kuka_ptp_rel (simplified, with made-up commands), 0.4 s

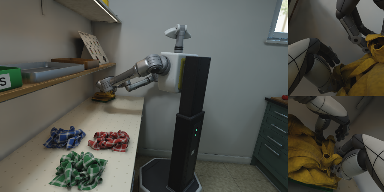R joints 63 20 -83 73 3 -55 92, 780 60 867, 37 6 -93, 91 15 38, 2, tips 18 48 132, 25 66 137, 6 66 135, -12 58 131. L joints 53 33 -63 62 36 -1 13, 876 122 889, 59 -22 -78, -50 66 -56, 44, tips 14 -21 134, 25 -81 135, 7 -80 135, -12 -81 132. Torso joints 750. Base. Camera -594 1077 1313, 64 -72 -26, -73 -68 7

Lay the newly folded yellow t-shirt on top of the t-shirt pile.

R: GRIP(0.0)
L: PTP_REL {A1 0.46, A2 -0.62, A3 -0.87, A4 -1.55, A5 0.61, A6 0.99, A7 -0.15}
L: GRIP(32.0)
L: SET_thumb({thumb_x 1.2, thumb_y -6.1, thumb_z 0.0})
L: SET_index({index_x 0.0, index_y 5.6, index_z 0.0})
L: SET_middle({middle_x 0.0, middle_y 7.1, middle_z 0.0})
L: SET_ring({ring_x 0.0, ring_y 8.4, ring_z 0.0})
